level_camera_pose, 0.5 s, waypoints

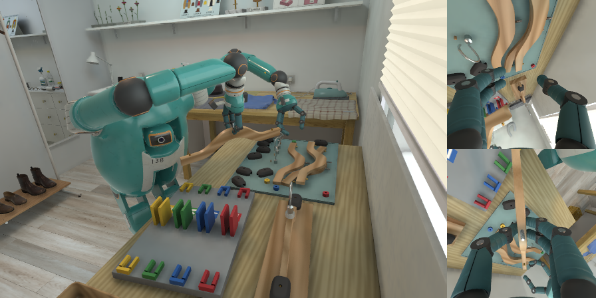R 11 312 888, -7 94 34, -38 -34 86, 7, tips 0 -12 144, 12 12 146, -12 12 146. L 262 390 1057, 15 77 -62, 83 -44 -35, 52, tips 0 35 146, 12 -34 147, -12 -34 147. Base. Camera 563, -3 40 92, 100 7 0
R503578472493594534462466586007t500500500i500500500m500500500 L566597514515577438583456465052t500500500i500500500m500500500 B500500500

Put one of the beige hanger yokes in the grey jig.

R468579445489598513421483559000t500535477i500470483m500470484 L582611519513596474599485492052
